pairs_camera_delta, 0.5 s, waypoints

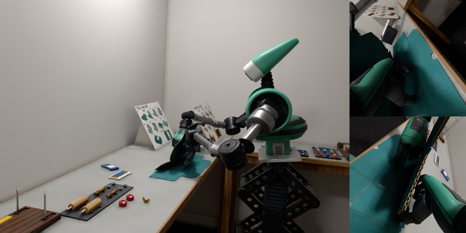R 38 206 1846, -8 97 24, -36 20 -91, 25, tips 15 19 106, 16 75 107, 6 44 75, -10 40 66, -21 39 60. L 58 249 1696, -35 90 24, -21 17 -96, 61, tips 13 -8 124, 24 -84 125, 6 -83 125, -10 -40 65, -21 -40 59. Base. Camera 1292, 5 -99 -14

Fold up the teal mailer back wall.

R: position x=-28 y=-19 z=+18 rotation rx=-3.9 ry=-1.7 rz=-4.6 grip=-1 thumb thumb_x=+2 thumb_y=+0 thumb_z=+0 index index_x=+1 index_y=-2 index_z=+0 middle middle_x=+0 middle_y=+0 middle_z=-1 ring ring_x=+0 ring_y=+0 ring_z=+0 little little_x=+0 little_y=+0 little_z=-1 | L: position x=-5 y=+17 z=+0 rotation rx=-0.3 ry=+0.0 rz=-0.5 grip=-3 thumb thumb_x=+3 thumb_y=-3 thumb_z=+1 index index_x=+0 index_y=+1 index_z=+1 middle middle_x=+0 middle_y=+0 middle_z=+0 ring ring_x=+0 ring_y=+0 ring_z=+0 little little_x=+0 little_y=+0 little_z=+0 | base forward=+0 left=+0 turn_left=+0.0
